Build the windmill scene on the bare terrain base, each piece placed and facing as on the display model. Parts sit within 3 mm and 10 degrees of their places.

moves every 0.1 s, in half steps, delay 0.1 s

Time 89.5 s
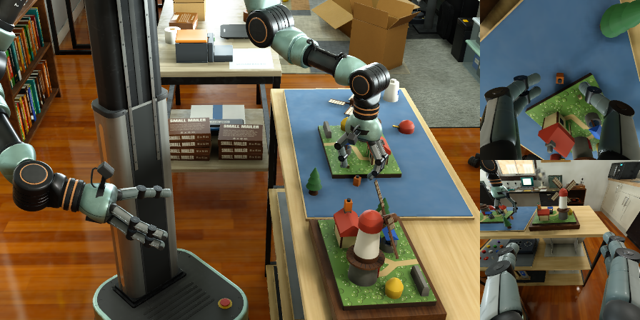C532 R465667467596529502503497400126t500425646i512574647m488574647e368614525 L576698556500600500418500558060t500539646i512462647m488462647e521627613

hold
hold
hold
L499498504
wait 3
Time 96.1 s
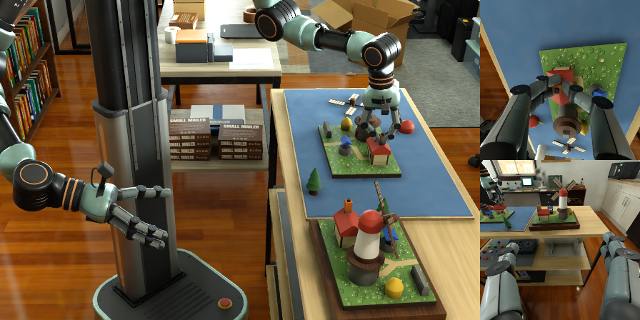C532 R465667467596529502503497400126t500425646i512574647m488574647e368614525 L592688576513599501401513512003t500510645i512493646m488486647e527629630

hold
Lt500495498m500508497
Lt500501500m500501500
Lt500502500i500498500m500499500
Lt500503500i500497500m500498500
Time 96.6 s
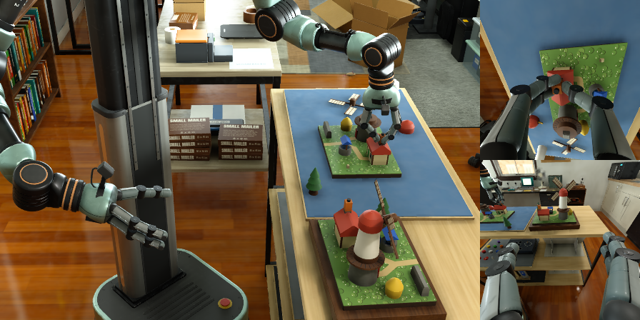C532 R465667467596529502503497400126t500425646i512574647m488574647e368614525 L592688576513599501402513512005t500511645i512493646m488485647e527629630

Lt500503500i500495500m500497500
Lt500508500i500488500m500492499
Lt500515501i500481501m500485500
Lt500520501i500478501m500482500
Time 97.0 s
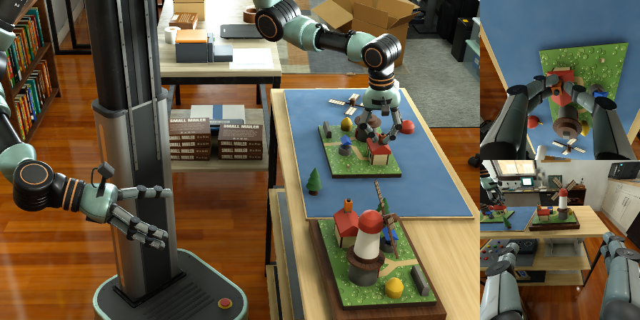C532 R465667467596529502503497400126t500425646i512574647m488574647e368614525 L592688576513599501401513512024t500520645i512482646m488477647e527629630

L499498502t500515500m500488500
Li500491500
hold
hold
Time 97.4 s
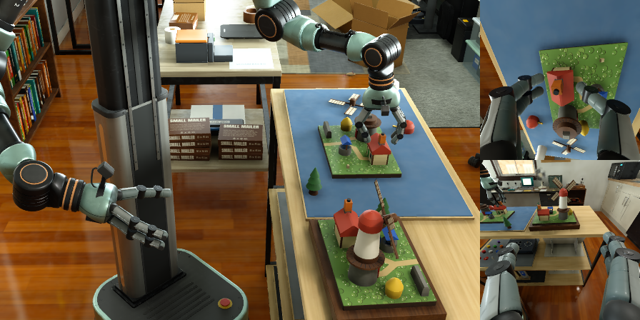C532 R465667467596529502503497400126t500425646i512574647m488574647e368614525 L592688576513599502401513512052t500535645i512467647m488466647e527629630

hold
hold
L499492502
L499482502
L506476515
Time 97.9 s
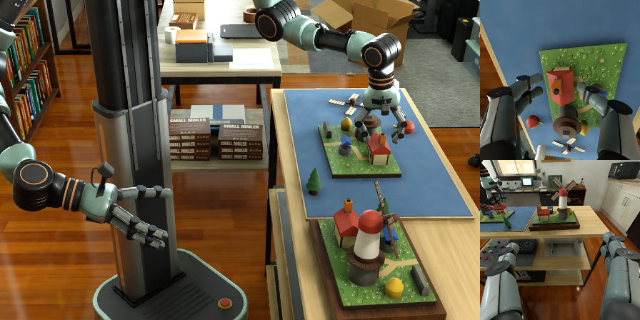C532 R465667467596529502503497400126t500425646i512574647m488574647e368614525 L592687576513599501402513512053t500535645i512466647m488465647e527629630

L519476538500502500500
L535480563501502498500
L547490580500502497500
L554496590498504493500
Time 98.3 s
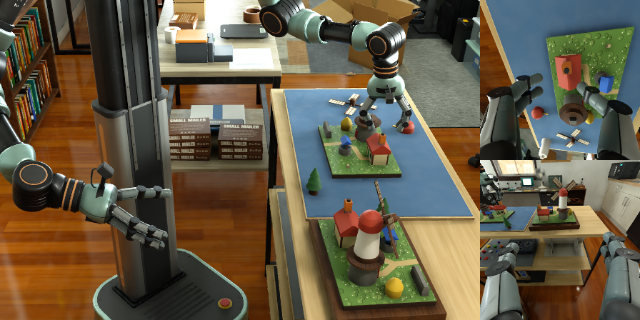C532 R465667467596529502503497400126t500425646i512574647m488574647e368614525 L600683589515599501402514513053t500535645i512466647m488465647e532626640

L554500593494504488500
L551500593494504482500
L549500594495504481500
L547500595495504481500
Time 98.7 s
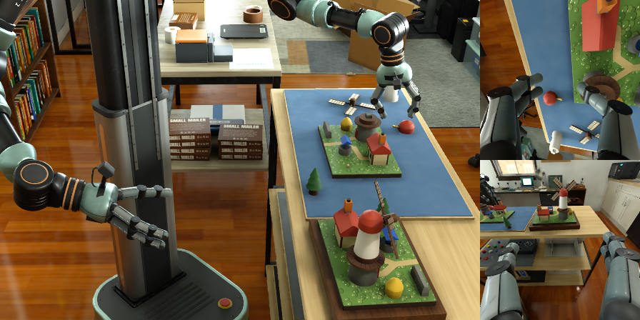C532 R465667468596529502503497400126t500425646i512574647m488574647e368614525 L612683609526596497405526516053t500535645i512466647m488465647e536620660

L543500597498502483500
L538500598501502488500
L532500599505502494500
L528500603508502499500
